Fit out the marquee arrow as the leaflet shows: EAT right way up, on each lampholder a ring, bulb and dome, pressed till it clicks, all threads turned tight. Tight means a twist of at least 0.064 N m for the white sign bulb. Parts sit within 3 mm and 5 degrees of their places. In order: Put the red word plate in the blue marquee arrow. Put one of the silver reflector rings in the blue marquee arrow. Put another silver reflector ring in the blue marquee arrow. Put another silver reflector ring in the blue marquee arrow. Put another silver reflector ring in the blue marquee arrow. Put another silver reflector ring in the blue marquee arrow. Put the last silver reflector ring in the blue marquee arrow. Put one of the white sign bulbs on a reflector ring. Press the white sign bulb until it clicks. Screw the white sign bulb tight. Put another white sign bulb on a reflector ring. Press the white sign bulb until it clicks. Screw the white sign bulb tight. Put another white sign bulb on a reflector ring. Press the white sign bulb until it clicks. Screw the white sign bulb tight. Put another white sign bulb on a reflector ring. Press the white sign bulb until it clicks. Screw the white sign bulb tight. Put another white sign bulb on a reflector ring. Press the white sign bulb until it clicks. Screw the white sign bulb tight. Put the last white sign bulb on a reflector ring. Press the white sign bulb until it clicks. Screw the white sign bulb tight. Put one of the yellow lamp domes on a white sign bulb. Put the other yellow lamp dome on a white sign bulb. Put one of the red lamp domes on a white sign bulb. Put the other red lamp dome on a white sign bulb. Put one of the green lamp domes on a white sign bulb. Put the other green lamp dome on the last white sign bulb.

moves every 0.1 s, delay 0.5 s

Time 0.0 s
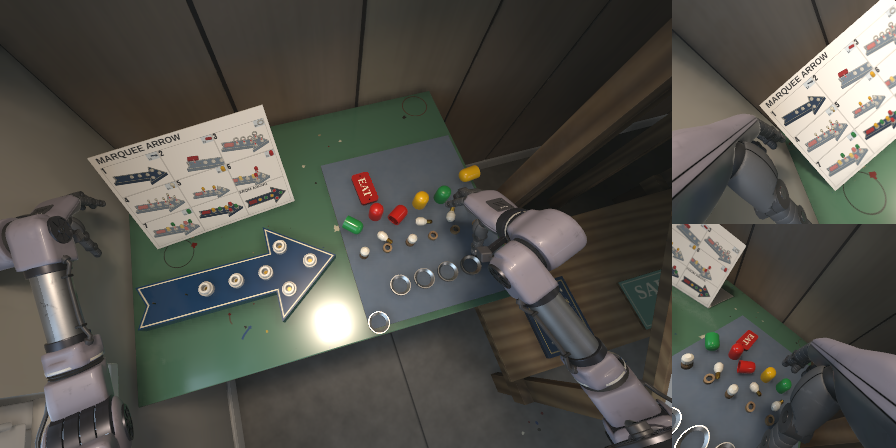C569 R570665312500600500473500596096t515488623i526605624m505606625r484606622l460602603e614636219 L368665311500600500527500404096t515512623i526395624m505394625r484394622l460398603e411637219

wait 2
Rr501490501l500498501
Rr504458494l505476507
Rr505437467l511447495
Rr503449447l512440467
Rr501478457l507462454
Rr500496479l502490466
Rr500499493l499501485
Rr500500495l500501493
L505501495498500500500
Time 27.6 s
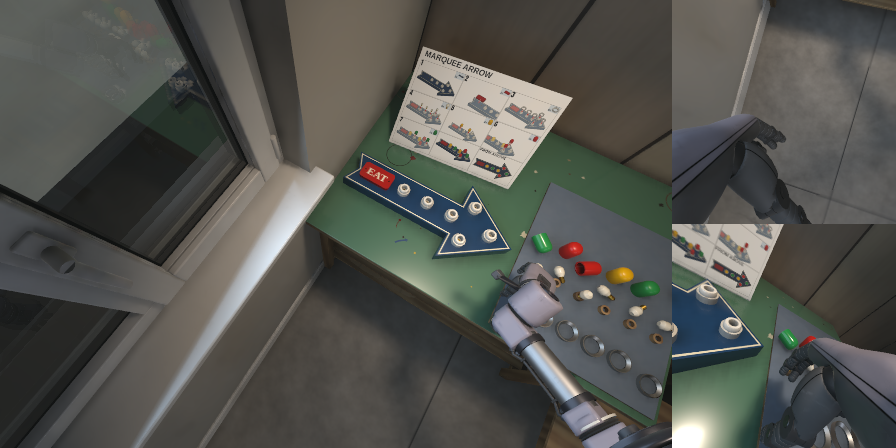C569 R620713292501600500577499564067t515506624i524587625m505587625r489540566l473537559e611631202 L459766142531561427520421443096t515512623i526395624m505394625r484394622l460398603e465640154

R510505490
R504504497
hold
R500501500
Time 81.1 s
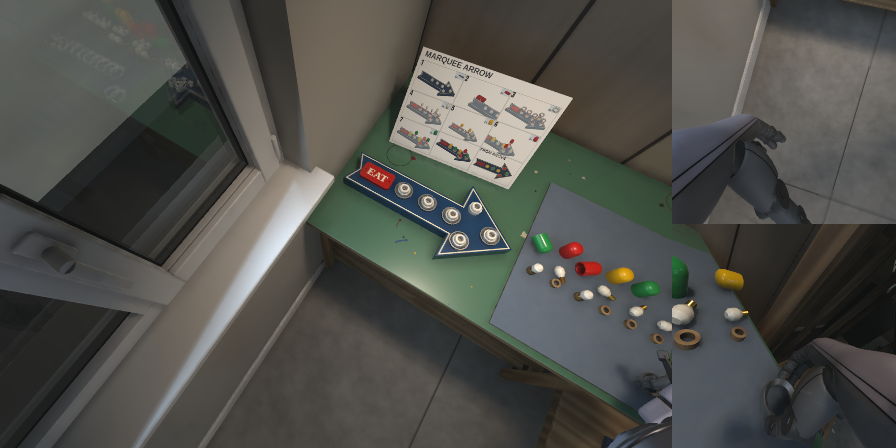C569 R699722233500600500600500497048t515515624i523578625m505579625r488542557l472540551e627615203 L459767142531561427520421443096t515512623i526395624m505394625r484394622l460398603e465640153

R465492544498487500500
R466493543499486500500
R465493544499486500500
R466494542498487500500
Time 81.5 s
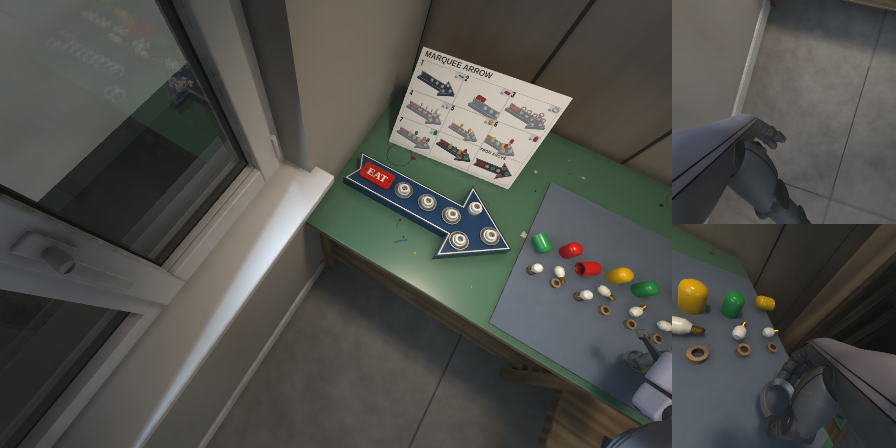C569 R687715248501600497599500514048t515515624i523578625m505579625r488542556l472540551e634604202 L459767142531561427520421443096t515512623i526395624m505394625r484394622l460398603e465640154

R465495544498487500500
R466495542498487499500
R465495543499486499500
R465496542499487499500
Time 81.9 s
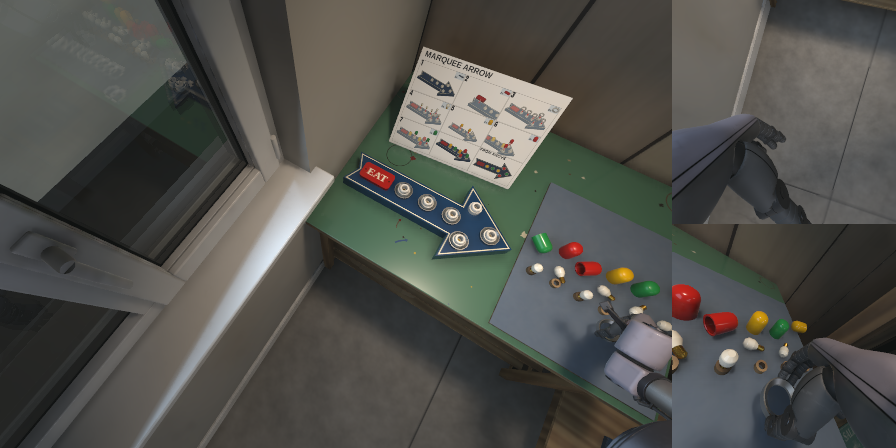C569 R672712266502600495594499534048t515515624i523578625m505579625r488542556l472540551e636603206 L459767142531561427520421443096t515512623i526395624m505394625r484394622l460398603e465640153

R465496543499487499500
R464496544499486499500
R465496544499486499500
R466496542499487499500
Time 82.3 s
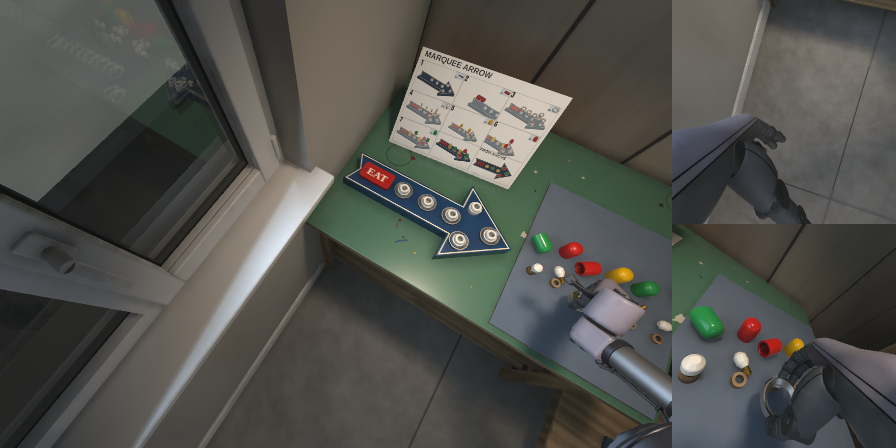C569 R656709285505600492586500552048t515515624i523578625m505579625r488542556l472540551e632610210 L459767142531561427520421442096t515512623i526395624m505394625r484394622l460398603e465640153

R465497543499487499500
R464498543499486498500
R464498543499486498500
R465499543499486498500
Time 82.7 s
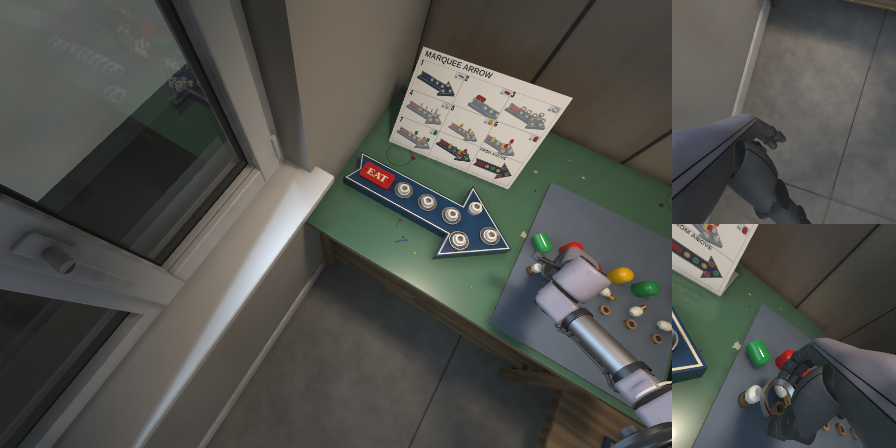C569 R641707304508599492574500568048t515515624i523578625m505579625r488542556l472540551e624622215 L459767142530561427520421442096t515512623i526395624m505394625r484394622l460398603e465640153

R466500542499487498500
R465501543500487498500
R466502541500487499500
R469503537500488499500
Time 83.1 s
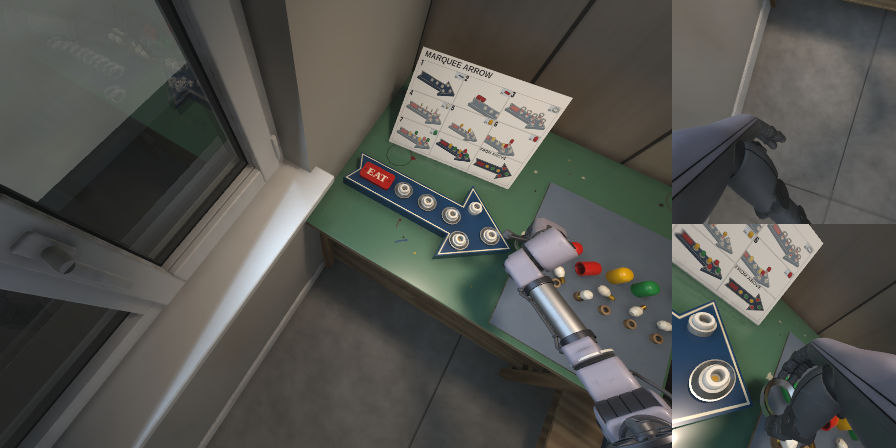C569 R626706322512599492558500581048t515515624i523578625m505579625r488542556l472540551e611634225 L459767142530561427520421442096t515512623i526395624m505394625r484394622l460398603e465640153

R476504529500491499500
R485505518500495499500
R493505508500497499500
R499504502
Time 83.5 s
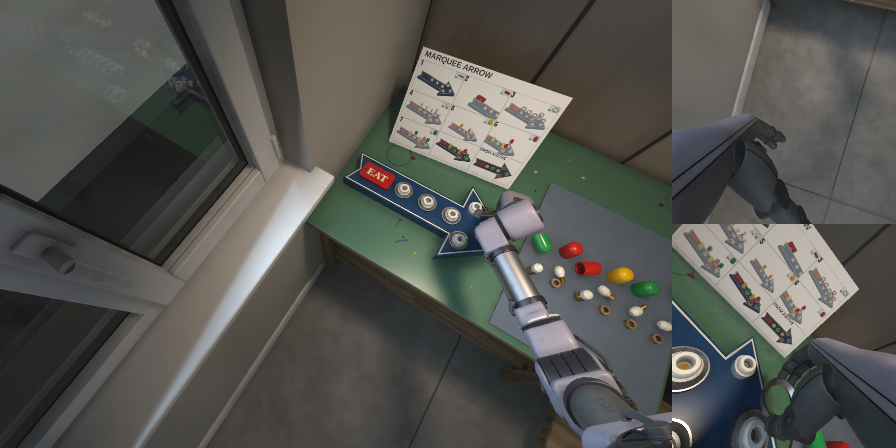C569 R611706341516598493541500591048t515515624i523578625m505579625r488542556l472540551e595642240 L459767142530561427520421442096t515512623i526395624m505394625r484394622l460398603e465640153

R500502500
R500501500
hold
hold
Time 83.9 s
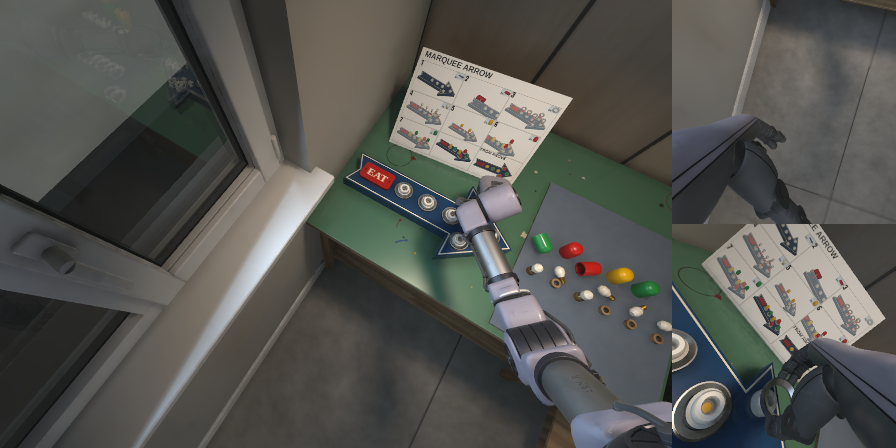C569 R602708352518598494530500595048t515515624i523578625m505579625r488542556l472540551e584643251 L459767142531561427520421442096t515512623i526395624m505394625r484394622l460398603e465640153

hold
hold
hold
hold
hold
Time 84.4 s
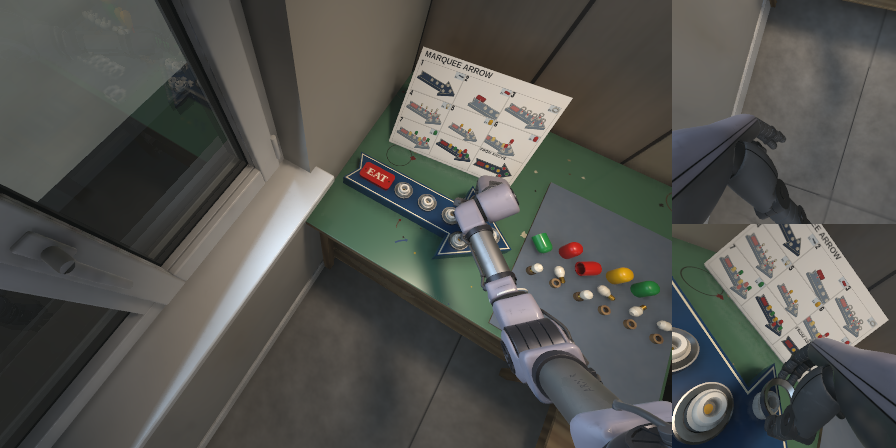C569 R602709352518598495529500596048t515515624i523578625m505579625r488542556l472540551e583643252 L459767142531561427520421443096t515512623i526395624m505394625r484394622l460398603e465640153

R499503499
R499506499
R498508500499500501500
R498508500
R499507500
R500506499
R502504499
R504502499501500501500
R505501499503500508500
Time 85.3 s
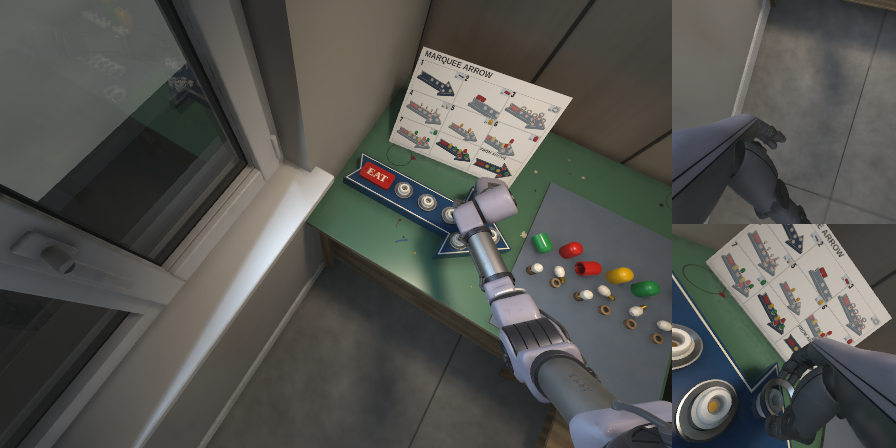C569 R602711352518598494529500596048t515515624i523578625m505579625r488542556l472540551e582643252 L459766142531561427520421443096t515512623i526395624m505394625r484394622l460398603e465640153

R505502499504500514500
R504504499504500513500
R501505499503501508500t502520496i499490498m500490497
R499506499501501504500t500507499i500497499m500496499
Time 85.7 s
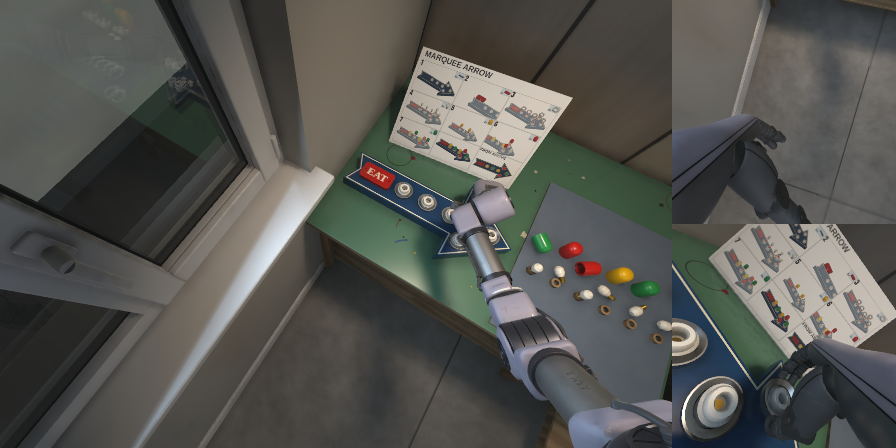C569 R602714351518598494529501596048t515515624i523578625m505579625r488542556l472540551e581643253 L459767142531561427520421443096t515512623i526395624m505394625r484394622l460398603e465640153

R499507500t500499500i500501500m500501500
hold
Ri500501500m500501500
Rt500499500
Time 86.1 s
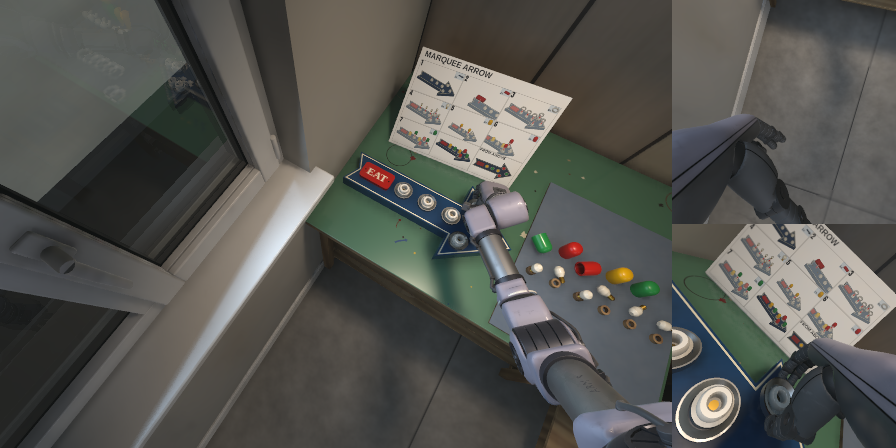C569 R603715351503600499529500596048t515515624i523578625m505579625r488542556l472540551e587642251 L460767142531561427520421443096t515512623i526395624m505394625r484394622l460398603e465640153

Rt500497500i500502500m500502500
Rt500493500i501506500m500506500r500499503l500499502
Rt500493500i501508500m500508500r500499505l501498505
Ri500505500m500505500r500499505l501497506
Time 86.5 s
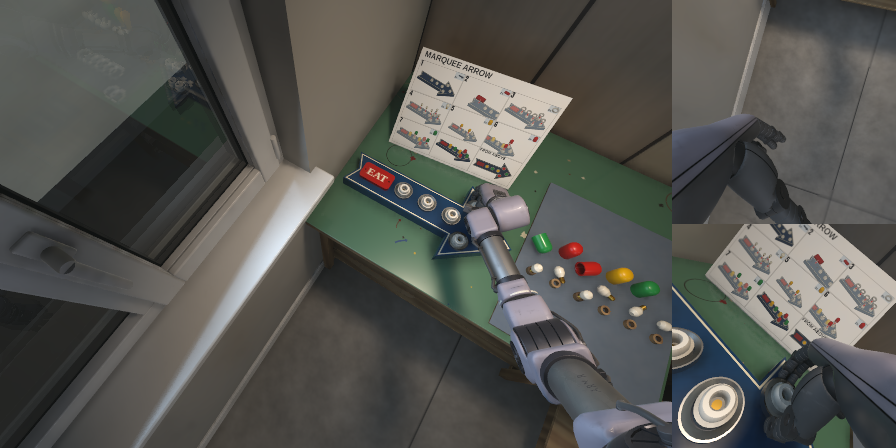C569 R602717351499600500530501595052t515514624i523580625m505581625r488542556l472540551e587642252 L459767142531561427520421442096t515512623i526395624m505394625r484394622l460398603e465640153

Rt500498500m500501500r500499506l500498505
R502493499r500499505l500500504
R505484496500501500500r500499504
R514480487500504500500
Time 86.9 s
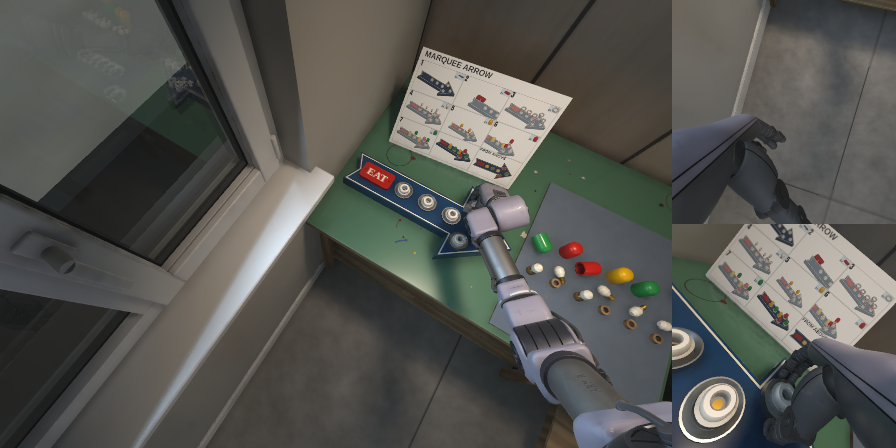C569 R602717351499600500530501595057t515511624i524582625m505584625r488542557l472540551e587642252 L459767142531561427520421443096t515512623i526395624m505394625r484394622l460398603e465640153

R523480477500508500500t500501500i500499500m500499500l500500501
R532484469500510500500t500505500i500495500m500495500
R538488464500512500500t500508500i499492500m500492500
R540492462500513500500t500510500i499490500m500490500
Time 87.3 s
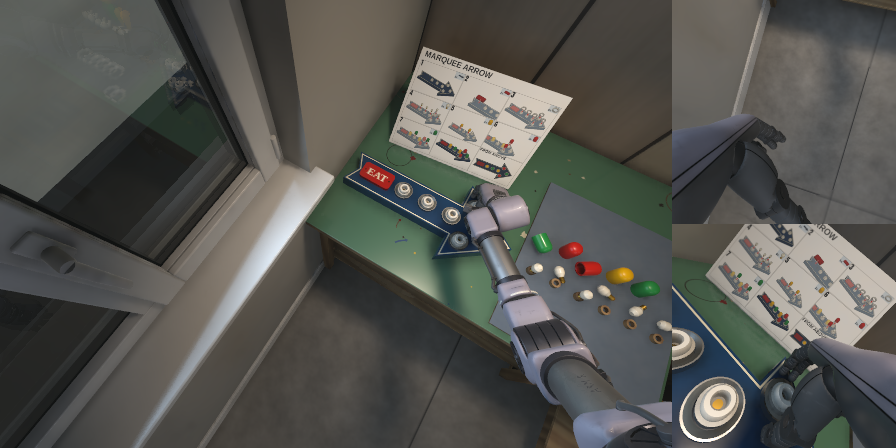C569 R602716351499600500530501595067t515506624i524587625m505588626r489540564l473537558e587642251 L459767142531561427520421443096t515512623i526395624m505394625r484394622l460398603e465640153

R540495461500514500500t500511500i499489500m500489500
R539497462500513500500t500504500i500498500m500498499
R540497461499513500500t500498500i500499500m500499500
R540498462499513500500t500499500i500498500m500498500
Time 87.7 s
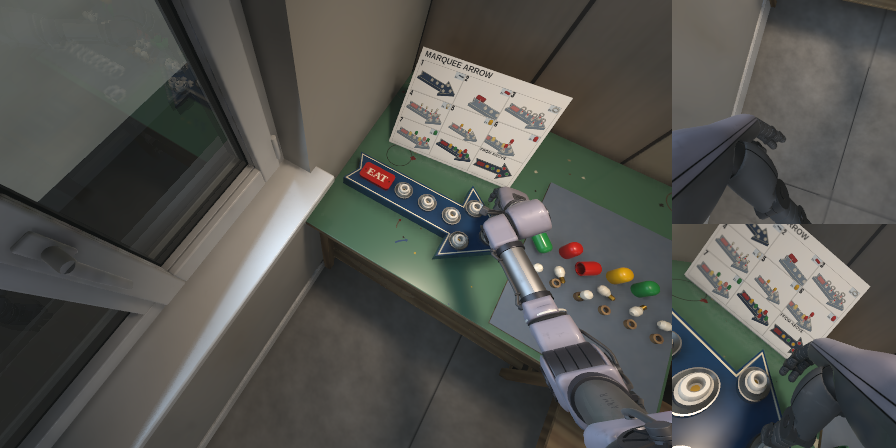C569 R612708342500600500540500592064t515507624i524586625m505586626r489540566l473538560e599640240 L459767142531561427520421443096t515512623i526395624m505394625r484394622l460398603e465640153

R540499462500513500500t500504500m500496500
R540501461500513500500t501510499i500496499m500496499r500500499l500500499
R541502460500514500500t500501500i500499500m500499500r500500501l500499500
R540503462500513500500t500501500
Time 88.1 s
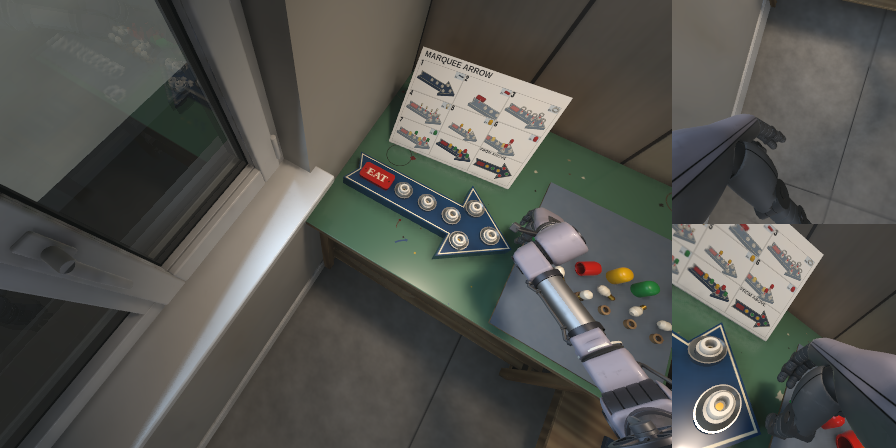C569 R629705326500600500557500582041t515518624i523574625m505575625r489540566l473538560e615631227 L459766142531561427520421443096t515512623i526395624m505394625r484394622l460398603e465640154

R539505463500513500500r500500501
R538508463499513500500
R534509467499511500500
R524508477500508500500
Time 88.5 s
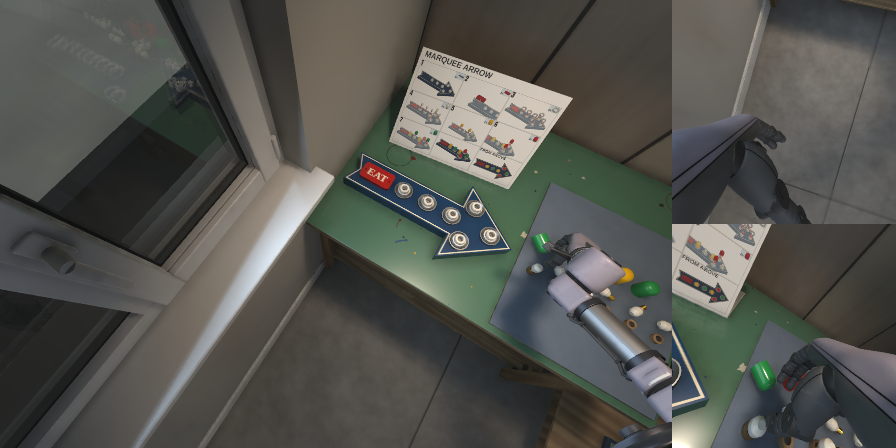C569 R646705309500600500572500569037t515521624i523572625m505573625r489540566l473538560e628618219 L459767142531561427520421443096t515512623i526395624m505394625r484394622l460398603e465640153

R514507486500505500500
R506505494
R501503498
R500502500
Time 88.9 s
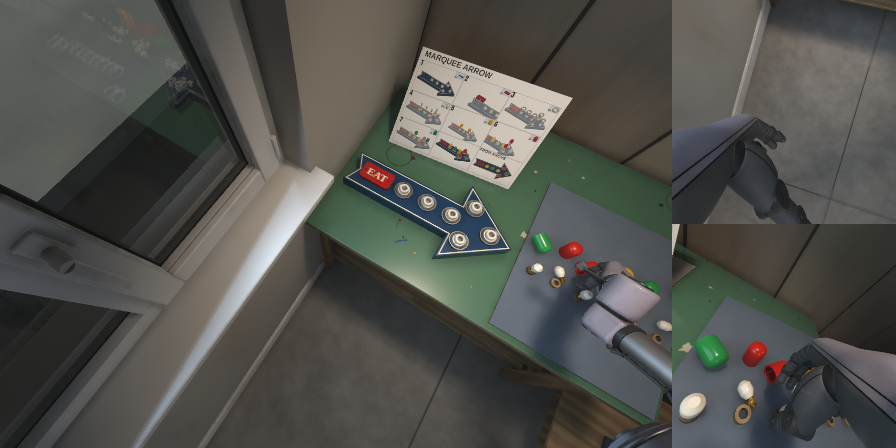C569 R664707292500600500584500554036t515521624i523572625m505573625r489540567l473537560e634608215 L460767142531561427520421443096t515512623i526395624m505394625r484394622l460398603e465640153

hold
hold
hold
R500505501
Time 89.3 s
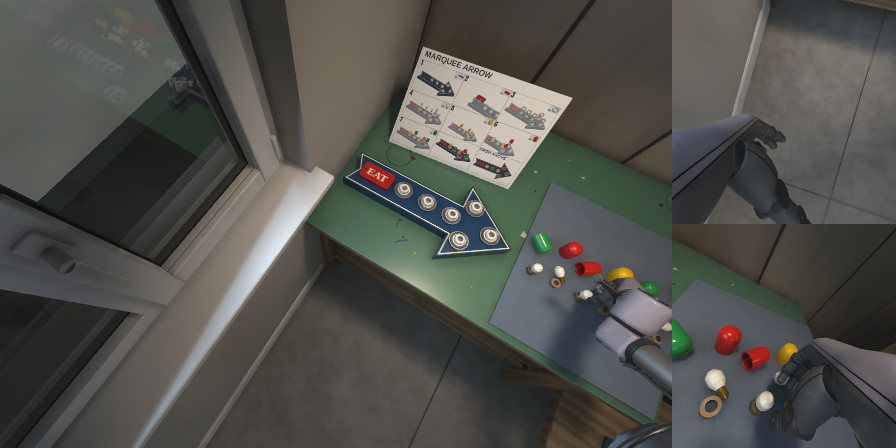C569 R671710286499600500588501547036t515521624i523572625m505573625r489540567l473537560e634608213 L459767142531561427520421443096t515512623i526395624m505394625r484394622l460398603e465640153

R499510503
R498515504500500499500
R497517505t500502500i500498500m500498500
R497514503t500505500i500495500m500495500l500501500
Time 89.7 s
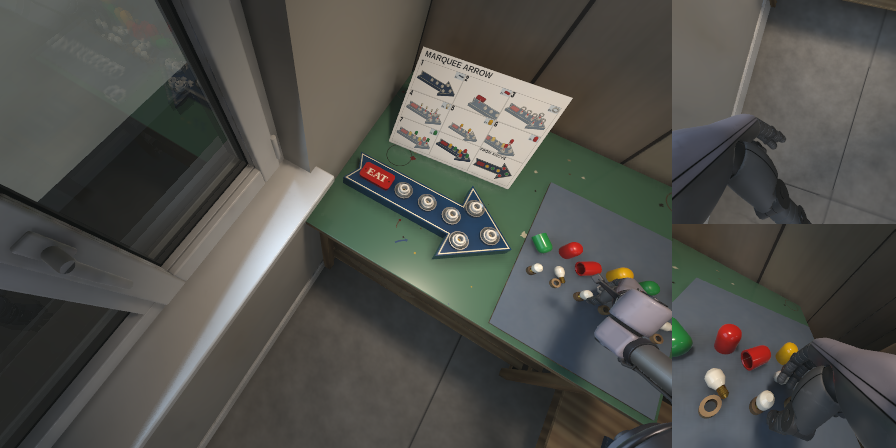C569 R671711285499600500588501547036t515521624i523572625m505573625r489540567l473537560e634609213 L459767142531561427520421443096t515512623i526395624m505394625r484394622l460398603e465640153

R499509502t500508500i499492500m500492500
R500504501t500510500i500495500m500490500
Rt500504500i500495500m500495500
Ri500495500m500496500
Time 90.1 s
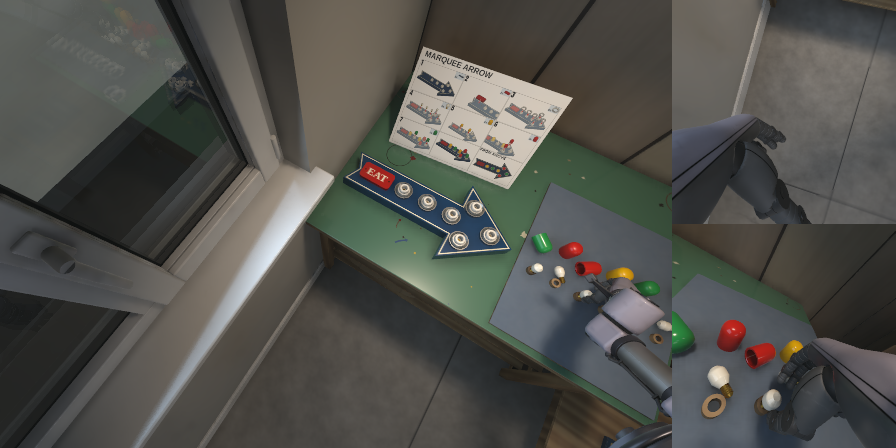C569 R671716287500600500588500547036t515521624i523572625m505573625r489540567l473537560e630615214 L459767142531561427520421442096t515512623i526395624m505394625r484394622l460398603e465640153

Rt500505498i500497499m500497498r500500499l500500499
Rt501514496i500495498m500494497r500500497l500500497
Rm500496498
R500499500i500495498m500494498r500500497
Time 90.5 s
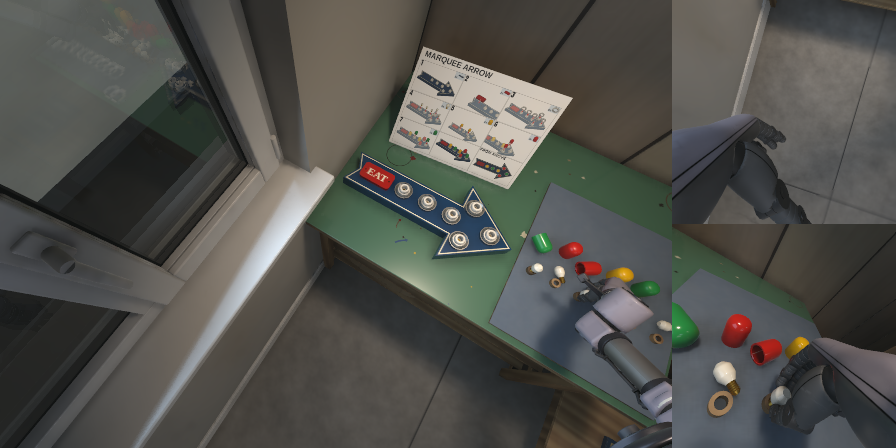C569 R670719288500600500588500547020t515529625i522565625m505564626r489540567l473538560e626620215 L459767142531561427520421443096t515512623i526395624m505394625r484394622l460398603e465640153

R498491501i500494499r500500497l500500498
R494482503500499500500r500500497l500500498
R483477508500495500500r500500497l500500498
R471477514500492500500t502513496r500500497l500500498
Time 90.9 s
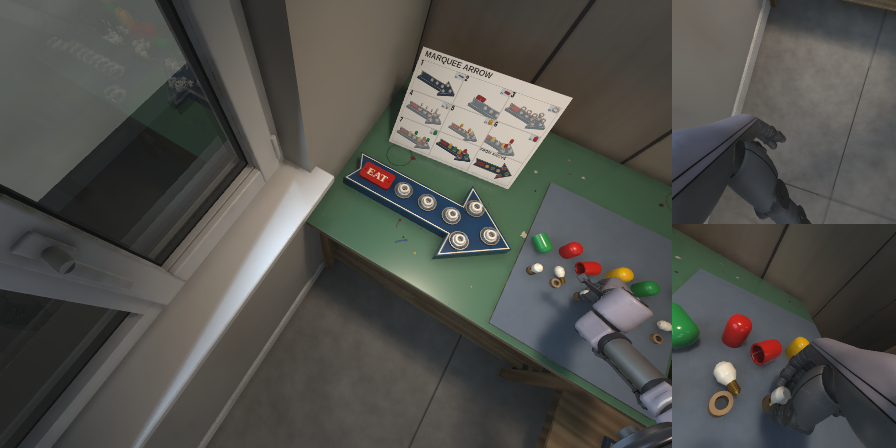C569 R670719288500600500588500547018t515530624i522564625m505563625r489540565l473538558e626620215 L459767142531561427520421443096t515512623i526395624m505394625r484394622l460398603e465640153

R460480519500489500500t502515496i499493498m500492497l500501498
R455484521500488501500t502517495i499492498r500501497l500501498
R451486522500487501500i499491497m500491496l500501498
R451488523500486500500l500501498
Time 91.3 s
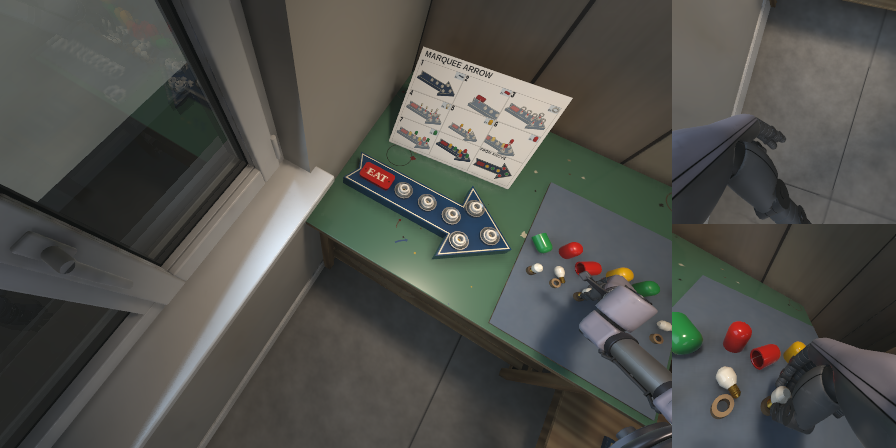C569 R668714289501600500588499548018t515531624i522564625m505563625r489540561l473538555e629616214 L460767142531561427520421443096t515512623i526395624m505394625r484394622l460398603e465640153

R451491523500486500500t501511497i500494498m500494498r500501499
R451492523500487501500r500502499l500501499
R449492524500486501500
R451493523500486500500
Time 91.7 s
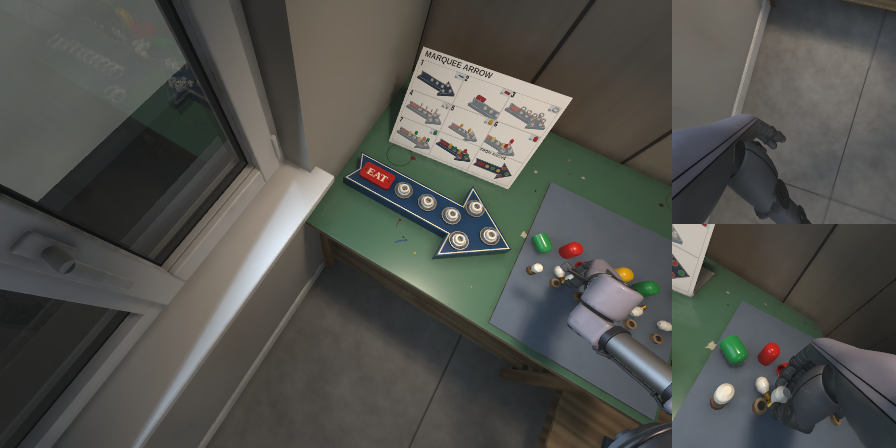C569 R650706297501600500579499562017t515531624i522564626m505563625r488541557l473539553e633611213 L459767142531561427520421443096t515512623i526395624m505394625r484394622l460398603e465640153

R450495523500486500500
R450496523500487501500
R450498524500487501500
R451499524500486500500
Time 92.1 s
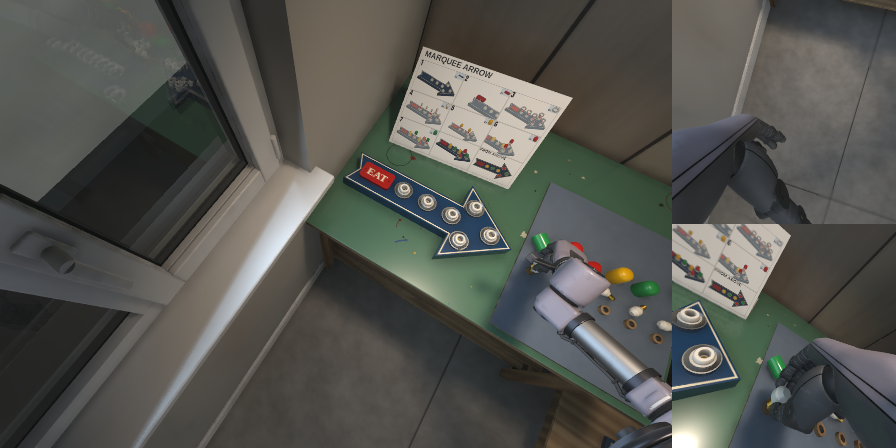C569 R629701306501600500565499576018t515531624i522564625m505563625r488542556l472540551e627618213 L459766142531561427520421443096t515512623i526395624m505394625r484394622l460398603e465640153

R454502521500487500500
R460504518500489500500
R473506512500493500500
R486506507500496500500
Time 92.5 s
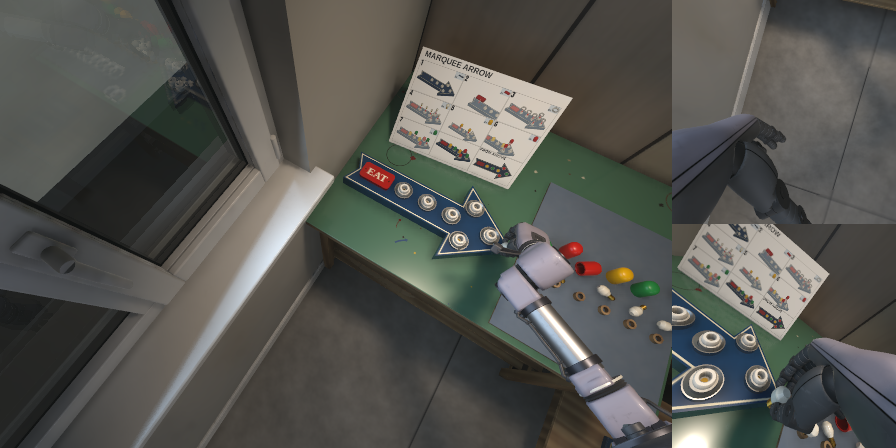C569 R608699316500600500548500588018t515531624i522564625m505563625r488543556l472540551e613632215 L459766142530561427520421443096t515512623i526395624m505394625r484394622l460398603e465640153

R495504502
R499503500
hold
hold
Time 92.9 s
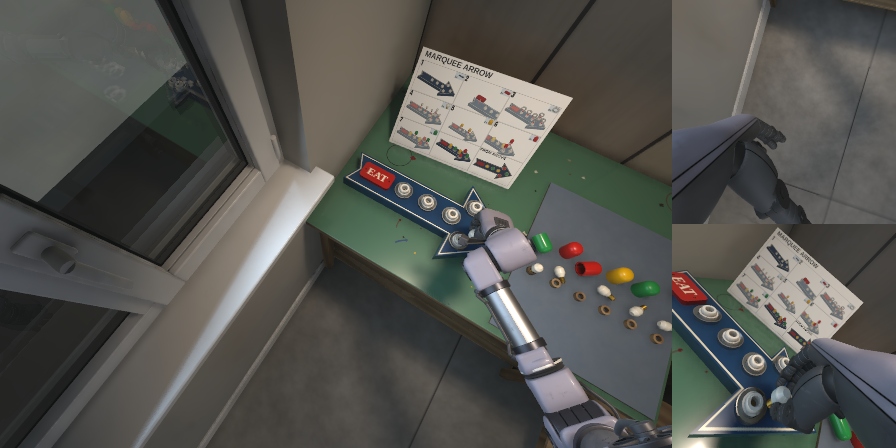C569 R589700325500600500532500595018t515531624i522564625m505563625r488543556l472540551e595643220 L459767142530561427520421442096t515512623i526395624m505394625r484394622l460398603e465640153

hold
R500502500501500500500
R500505500
R500508499501500500500
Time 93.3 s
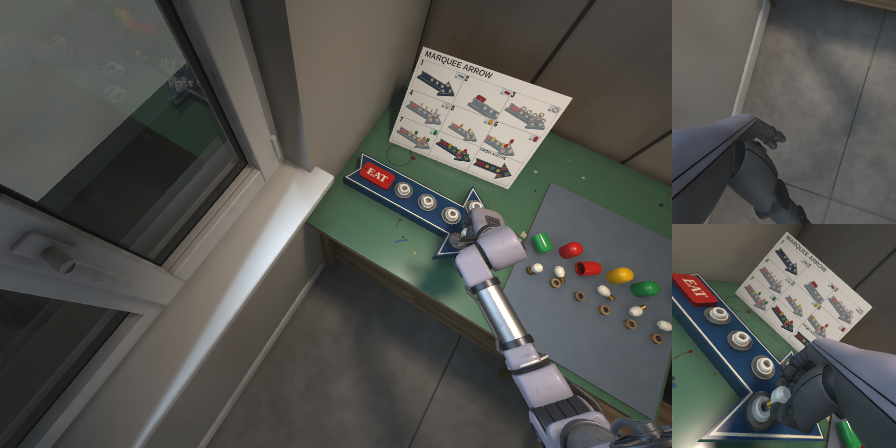C569 R587702326501600500530500595018t515531624i522564625m505563625r488543556l472540551e591645222 L459767142531561427520421443096t515512623i526395624m505394625r484394622l460398603e465640153

R500509499502500500500
R500508499
R500507500
R500505500
R500503500
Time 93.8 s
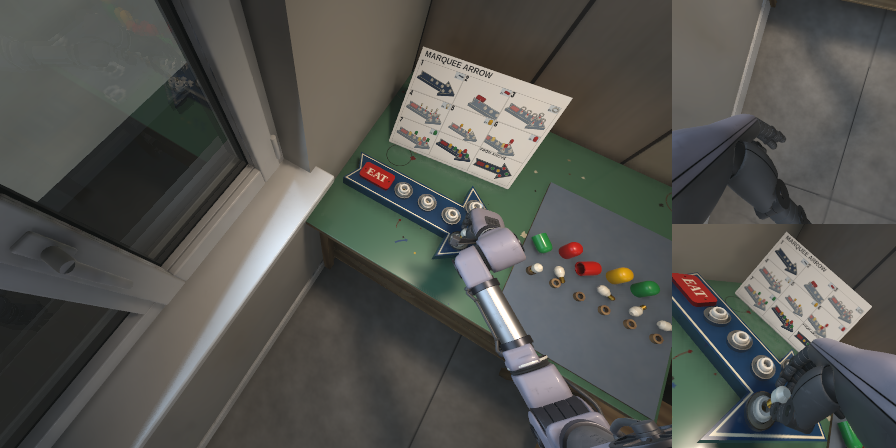C569 R587703326501600501530499595018t515531624i522564625m505563625r488543556l472540551e590645221 L459767142531561427520421443096t515512623i526395624m505394625r484394622l460398603e465640153

hold
hold
R500501501499520500500t501514496i499493498m500492497
R500501501499540500500t501516495i499492498
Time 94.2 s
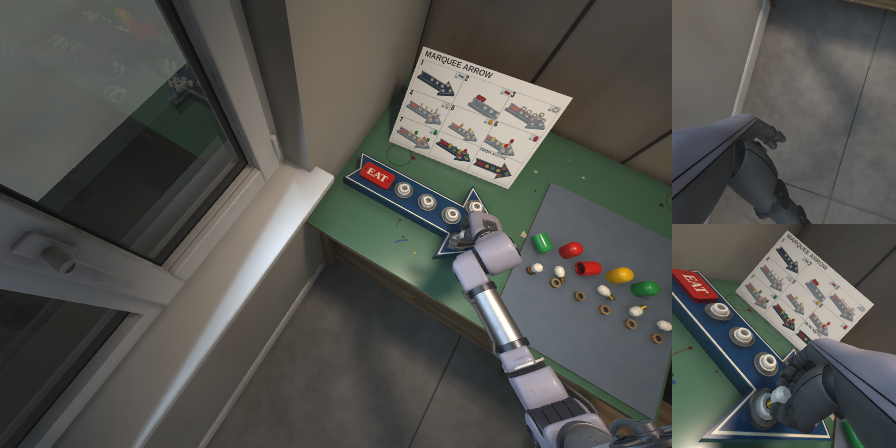C569 R587707326501600502530498595018t515531624i522564625m505563625r488543556l472540551e589646221 L459766142531561427520421443096t515512623i526395624m505394625r484394622l460398603e465640153

R500501501499548501500
R501501501499549501500
R501501501499549500500t502516495
R500501501499549500500
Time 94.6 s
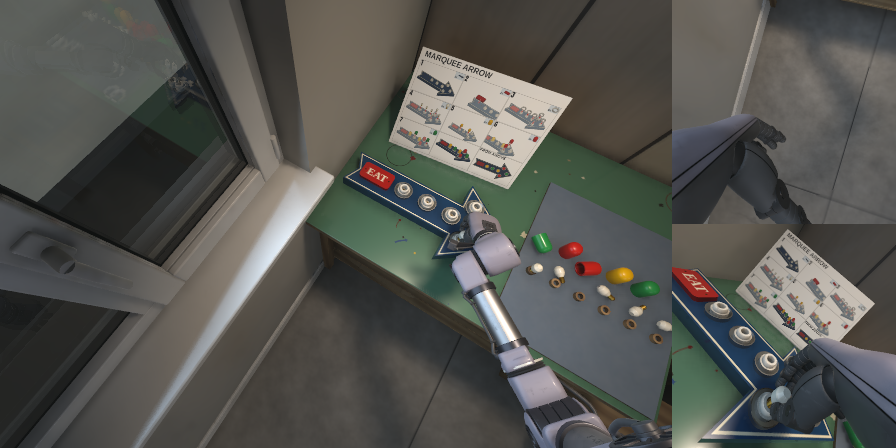C569 R587707326500600502533498594018t515531624i522564625m505563625r488543556l472540551e589646221 L460767142531561427520421443096t515512623i526395624m505394625r484394622l460398603e465640153

R500501501499549500500
R501501500499549500500
R500501500499548500500
R500501500499549500500
